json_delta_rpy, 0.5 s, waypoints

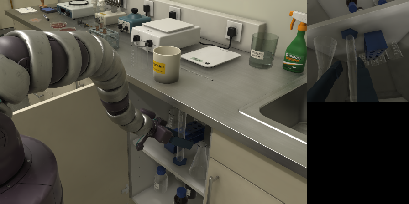R 721 -373 636, 53 -63 -57, 77 64 1, 52. Camera -381 -342 1402, 88 7 -48, 8 -100 1

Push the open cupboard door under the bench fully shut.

{"arm": {"position": {"x": -41.7, "y": 58.0, "z": 22.6}, "rotation": {"roll": 0.9, "pitch": 0.4, "yaw": -0.4}, "grip": 0.41}}
